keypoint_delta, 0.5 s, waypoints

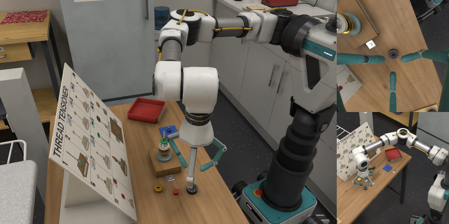R 71 588 512, 0 100 0, 75 0 -67, 39, tips 0 -26 167, 22 13 168, -22 13 168. Camera 640, 1 58 81, 100 -1 0

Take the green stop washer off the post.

R447425566505500497499500503t500501500i500500500m502499500
